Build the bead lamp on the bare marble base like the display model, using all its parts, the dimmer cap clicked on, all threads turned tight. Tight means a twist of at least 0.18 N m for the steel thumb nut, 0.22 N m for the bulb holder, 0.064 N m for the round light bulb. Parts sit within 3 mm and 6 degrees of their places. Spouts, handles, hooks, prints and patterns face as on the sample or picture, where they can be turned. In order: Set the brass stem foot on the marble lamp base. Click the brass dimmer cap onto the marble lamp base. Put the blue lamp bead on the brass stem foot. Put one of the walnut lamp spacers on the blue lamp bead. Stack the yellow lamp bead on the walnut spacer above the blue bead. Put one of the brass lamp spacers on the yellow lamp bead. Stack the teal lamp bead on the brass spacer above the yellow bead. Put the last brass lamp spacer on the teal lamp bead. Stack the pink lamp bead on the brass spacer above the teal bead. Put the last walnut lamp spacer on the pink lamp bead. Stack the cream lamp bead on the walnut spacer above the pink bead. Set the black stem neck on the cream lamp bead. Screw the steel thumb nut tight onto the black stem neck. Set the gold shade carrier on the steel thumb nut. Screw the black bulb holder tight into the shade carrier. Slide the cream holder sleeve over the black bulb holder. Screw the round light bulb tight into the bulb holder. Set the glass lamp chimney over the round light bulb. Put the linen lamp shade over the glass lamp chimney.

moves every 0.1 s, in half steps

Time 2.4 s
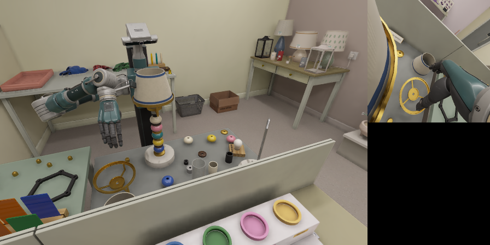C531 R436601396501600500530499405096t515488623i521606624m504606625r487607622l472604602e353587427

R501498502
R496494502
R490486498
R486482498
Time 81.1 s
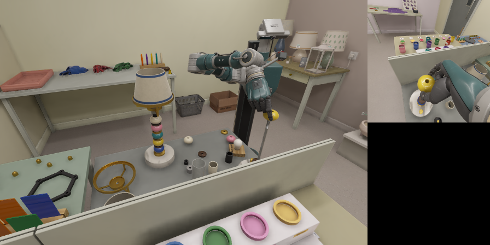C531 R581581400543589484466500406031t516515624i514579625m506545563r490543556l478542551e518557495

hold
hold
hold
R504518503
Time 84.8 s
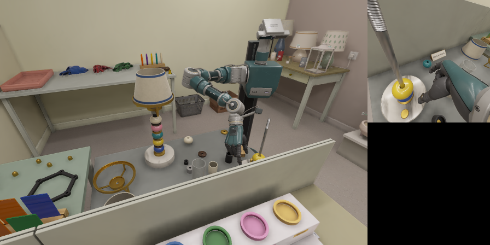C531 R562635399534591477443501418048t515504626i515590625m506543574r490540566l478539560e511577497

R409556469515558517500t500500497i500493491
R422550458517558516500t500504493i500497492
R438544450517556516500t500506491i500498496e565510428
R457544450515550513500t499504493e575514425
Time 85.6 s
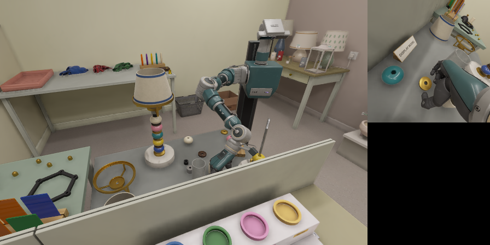C531 R540655384507598483407500464034t515512614i515579611m506543574r490540566l478539560e530584476

Rt500503499i500498500m500501500r500500499l500500499
Rt500498496i500503500m500500501r500500501l500500501
Rt500499498i500502500
R501500502
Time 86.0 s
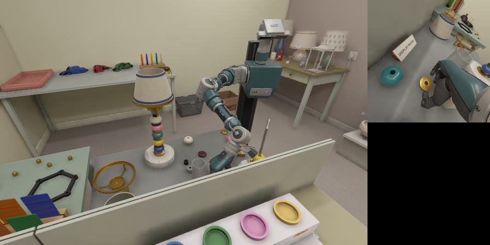C531 R539656384507598483406500466033t515514611i515580611m506543574r490540566l479539559e530585476

R496514500
R490530498
R493538499
R498536501t501502497i501497497
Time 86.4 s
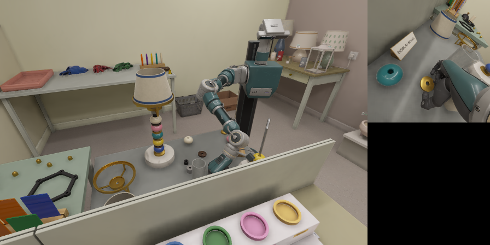C531 R537662384507598483406500465033t515513610i515581611m506543575r490540566l479539560e531588476

R501524502t501504496i501495497
R502512504
R501504502t500505499i500496499
R501502502t500505500i499502500
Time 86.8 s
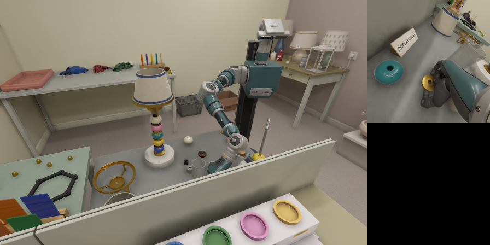C531 R537665384507598483406500465027t516517607i516576608m506543575r490540566l479539560e531590475

Rt500504500
R501500502t501505499i501494498m500500499r500500499l500500499
Rt501509498i502486496m500500497r500500497l500500497
Rt501514496i503481493l501500497
Ri503484494m500500497r500500497
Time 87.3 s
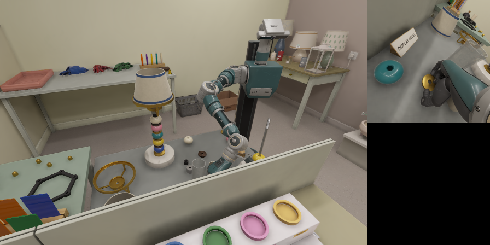C531 R537665384507598483406500465024t516520606i516574607m506543573r490540564l479539558e531590475

Rt501516496m500500497r500500497l501501497
R501496502m500500497
R504480503m500500497r500500497
R507458501500498500500m500500497r500500497l500500498e496476502
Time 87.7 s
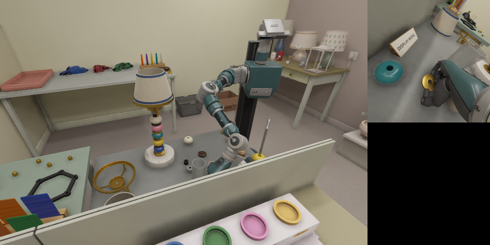C531 R537664384507598483406500466024t516520607i517574607m506543569r490540561l479540555e531590476

R513428500498496501500e494462505
R521404501500494500500m500500497r500501497l500500498e494454505
R528386502500492500500e495448507
R533374504500490500500e497440508
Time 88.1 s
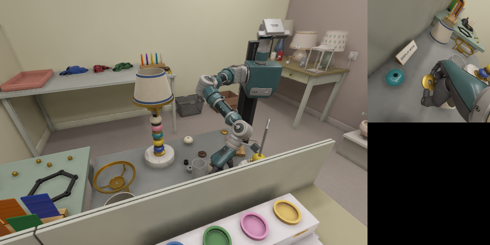C531 R541646383508598483408500462024t516520607i517574607m506543565r491541558l479540552e529580477

R535372507500490500500m500501498r499501499l500501499
R538368508500490500500
R538372510500490500500
R542372513500490500500i502485495m500501499r500501499l500501499e511446508
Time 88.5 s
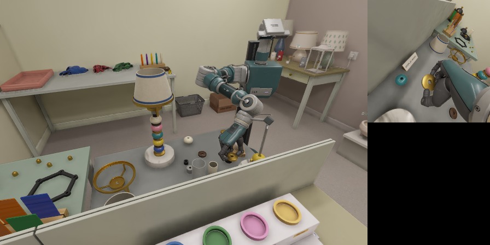C531 R548620385509598483411500455024t516520607i517574607m506544563r490542557l478541552e529568480

R542374522500490500500e511440513
R544376532e512442514
R552386546e513448514
R564398553501504502500e520450510
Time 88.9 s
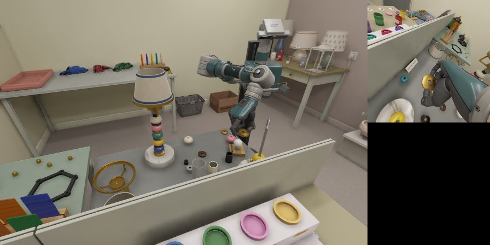C531 R557595391509598483413500451025t516520607i517574607m506545563r490542556l478542551e531556483

R581414552501512502500e538452497
R594434541500518500500e556458483
R596464527500518500500e564472475
R582492513500516500500e560488473
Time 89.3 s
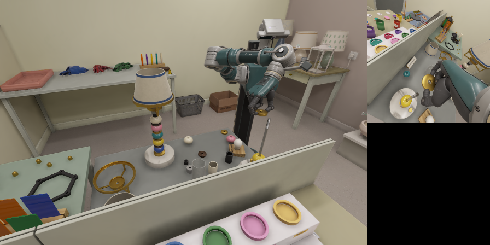C531 R575581400507598482408499460025t516520607i517574607m506545563r490542556l478542551e541547481

R554518505502512499500e540504476
R526530503e517510485
R508522503
hold
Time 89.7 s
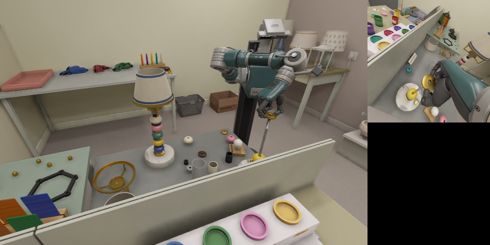C531 R582586400507598483406500465025t516520607i517574607m506545563r490542556l478542551e546548478

R504498503
hold
hold
R502502499499500494500
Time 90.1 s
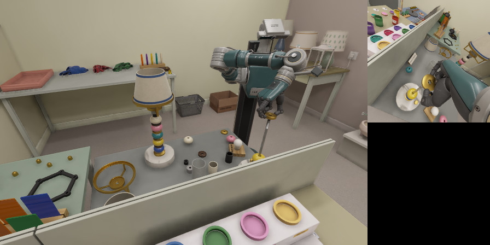C531 R582586400507598483406500465025t516520607i517574607m506545563r490542556l478542551e546548478

R502506499497500490500
R500508500498500492500
R501508502498500496500
R504508503t502516494r500501500
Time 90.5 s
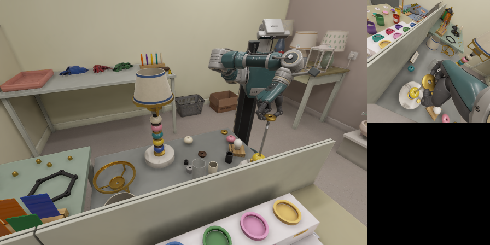C531 R582587400512598482406505465025t516520607i517574607m506545563r490542556l478542551e544550478

R504508503
hold
hold
hold
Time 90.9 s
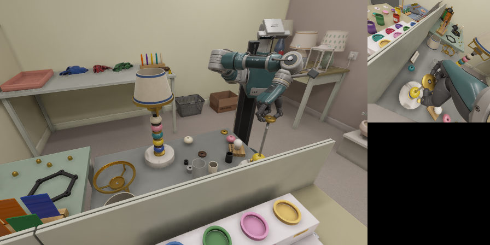C531 R582589400512598481406505465024t517520607i517574607m506545563r490543556l478542551e544550478

R501510502
R501520502
R501518502489502496500
R502504504478502491500
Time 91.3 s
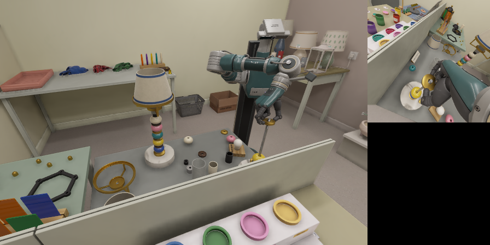C531 R582592399513596476406505466024t517520607i517574607m506545563r490543556l478542551e542552478

R501498506467502487500
R502498504462502485500
R502500504464502486500
R502504504473500491500e470510517
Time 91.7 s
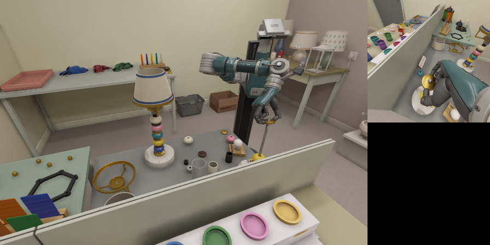C531 R582591399521587456406505466024t517520607i517574607m506545563r490543556l478542551e533555482

R501526502496500500500
R503550501516500505500
R502580499519500506500
R503594501e501534484
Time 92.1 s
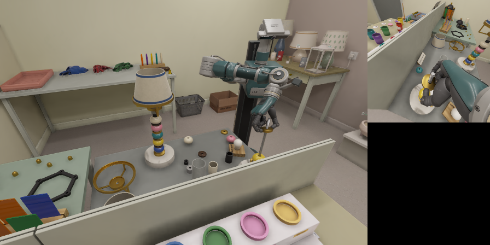C531 R582603399520589459406505466024t517520607i517574607m506545563r490543556l478542551e533558480

R501608502e496540487
R501612502
R503604501
R503588501
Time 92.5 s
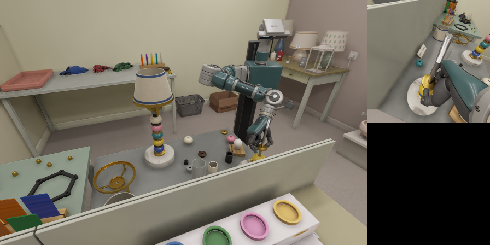C531 R582625399520589459406505466024t517520607i517574607m506545563r490543556l478542551e533567477

R504562503
R502540504e502516495
R501518502
hold
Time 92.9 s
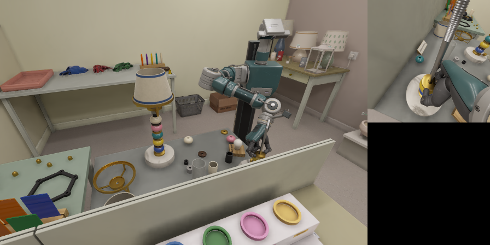C531 R582633399520589459406505466024t518520607i517574607m506545563r490543556l478542551e533571476

hold
Rt500514495i502487496
Rt500513499i500491503
Rt501502510i498506514m500499503r500499501l500500501
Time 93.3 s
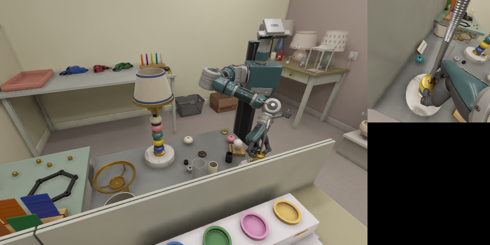C531 R582633399520589459406505466024t517521608i516575610m506545563r490543556l478542551e533571476

Rt497487517i497520517m500498507r499500503
R501502502t496473515i498526511m500499507r500499504l501498505
Rt498470507i501523502m500500506r500498507l501498506
Rt501479500m500500506r500499504l500499504
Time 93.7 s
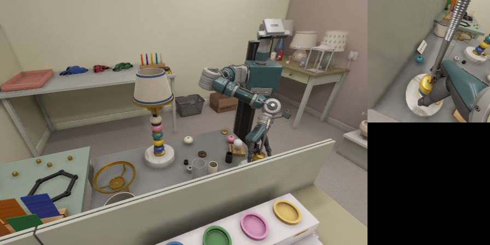C531 R582633399520589459406505466064t514494625i514603624m506544571r490541562l479540556e533572476

Rt501491498l500500502
Rt500496499r500500502l500500502
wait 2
Rr500500501
Rr500499501l501499501
hold
Rr500499501
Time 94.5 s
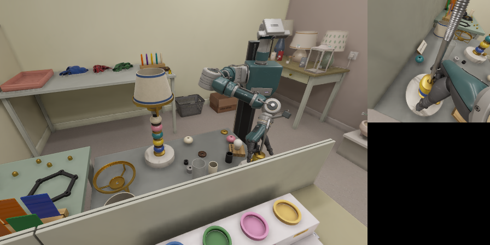C531 R582633399520589459406505466072t515488623i515605623m506543575r490540566l479539559e533572476

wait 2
R497492513
R491484527500498500500t500502501i500494502
R476476541500490500500t500507502i500488502
R460476551498480501500t500512501
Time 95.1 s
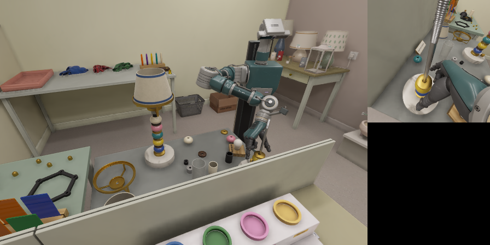C531 R580631403521589460407505463067t515490624i515600625m506543575r490540566l479539559e528570480

R441490538499474503500t500513501
R424508513499470503500t500510500i500496500e430510570
R414520475499480503500i500496500e449514554
R408520445t500499499i500499500e475518526
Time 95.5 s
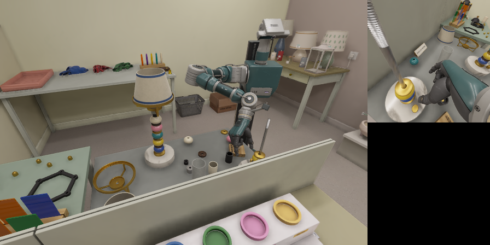C531 R565631406526589463415503447049t515503625i515591626m506543575r490540566l479539559e515572493

R416520419499508503500t500504500i500488500m500500498r500500499l500500499e503518492
R426522405499516503500t500501500i500499500m499500500r500500501l500500501e525518465
R453530394497516504500t500509500i500491500m500500499r500500499l500500499e549524440
R473538391497514504500t500499500i500505500m500500501r500500501l500500501e565532428
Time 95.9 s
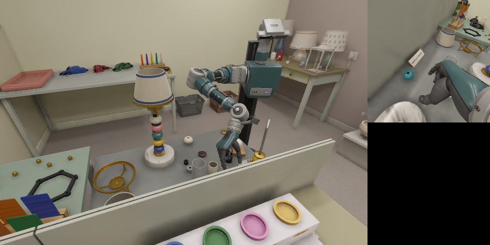C531 R549636387522590461412502453043t515506625i515586626m506543574r490540566l479539560e519576487

R496548402e572534429
R511552419498506501500
R516548446t500498499
R515538468498502501500
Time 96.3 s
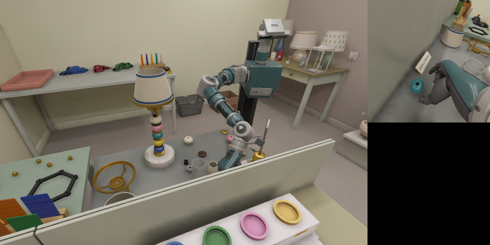C531 R549645371520590460410501457046t515505625i515589626m506543574r490540566l479539560e532583475

R509522487
hold
hold
hold
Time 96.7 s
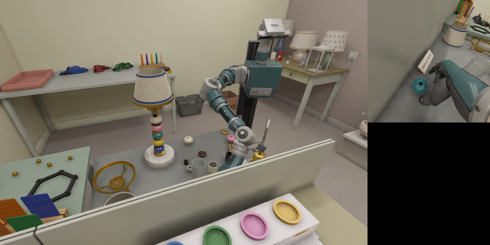C531 R550650368519589460410500457047t515504624i515589626m506543574r490540566l479539560e534585473

hold
R505508497
R507520492
R511532486
R510534484t500504500i500499499
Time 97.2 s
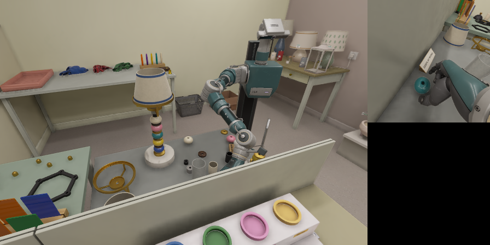C531 R551653366519589460409500457047t515504624i515589626m506543574r490540566l479539560e537588472

R509528487t500510500i500493499
R505520493t500513500i500489500
R505510497t500512500i500487500
Rt500510500i500488500
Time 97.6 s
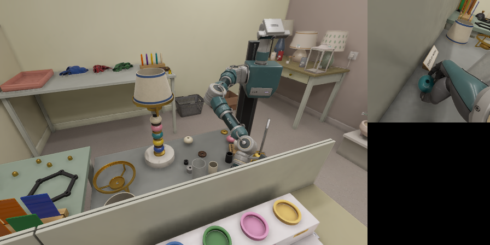C531 R552658363519589460410500457034t515514624i515581625m506543574r490540566l479539560e540591470

Rt500504500i500494500m500500499r500500499l500500499
Rt500512499i501487499m500500497r500500497l501500497
Rt501519497i502481497
Rm500500497r500500497
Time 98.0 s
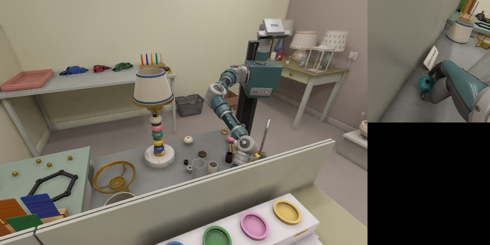C531 R552658363519589459409500457032t515514625i515579626m506543572r490540564l479539558e541591470

R501498502t501522496i502478496m500500497r500500497l501500497
R501486502m500500497r500500497
R499472503m500500497r500500497e498480501
R493454508498496501500m500500497r500500497l500500498e482472509
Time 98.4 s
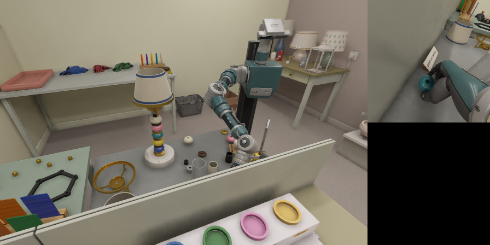C531 R552656363519589460409500457031t515515624i514579625m506544569r490540561l479539555e540590470

R484444517498492501500e467468519
R476448528500490500500m500500497r500501497l500501498
R476458534500492500500
R485468532500494500500
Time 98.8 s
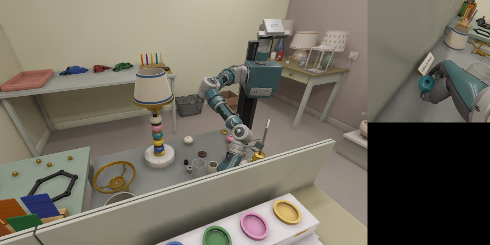C531 R547646368521589460412500452031t515515624i514579625m506544565r491540558l479540553e531583475

R495472522m500501498r499501499l500501499
R501482511
hold
Rm500501499r500501499l500501499
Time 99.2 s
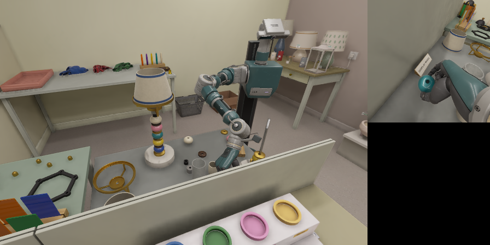C531 R546643371522589461413500451032t515515624i514579625m506545563r490541557l478541552e528581478

hold
R502496504
R502492504r500502499
R501482502e502486499
R503472501e504472498
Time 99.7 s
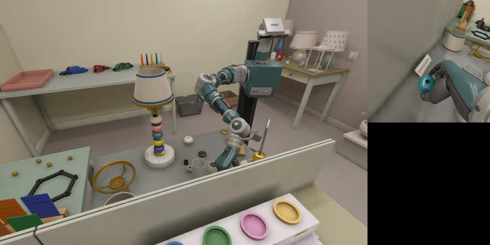C531 R546641371522589461413500451032t515515624i514579625m506545563r490543556l478542551e528580478

R503460501e503462496
R504454503e502458499
R502444504e500454500
R502442504e500454500
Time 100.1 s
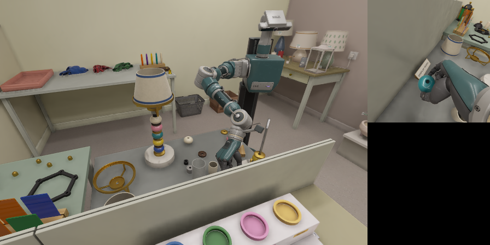C531 R547631371522589460413500451032t515515624i514579625m506545563r490543556l478542551e528571478

R501444502e502454499
R503452501e502456499
R503454501e503458496
R504454503e503458496
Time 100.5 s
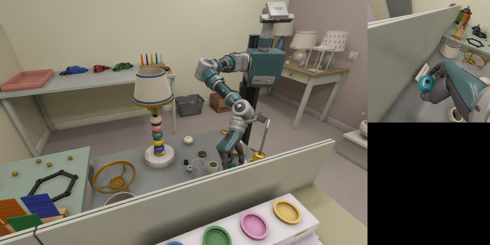C531 R547621371522589461413500451032t515515624i514579625m506545563r490543556l478542551e528561478

R502452504e502456499
R502458504e503464496
R501462502e501468497
R501456502e501462497
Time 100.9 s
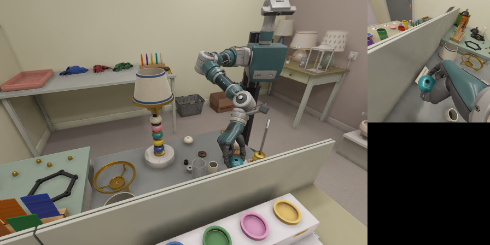C531 R546612371522589461413500451032t515515624i514579625m506545563r490543556l478542551e528552478

R502450504e503454496
R504450503e502456499
R504452503e503458496
R501452502e503456496
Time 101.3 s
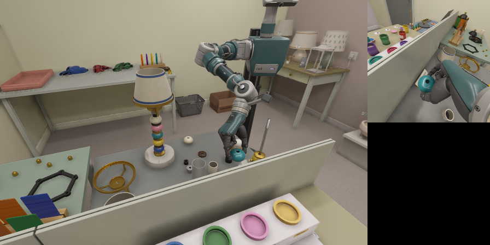C531 R546602371522589461413500451032t515515624i514579625m506545563r490543556l478542551e528543478

R501450502e502454499
R504450503e502456499
R504452503e502458499
R502458504e503460496
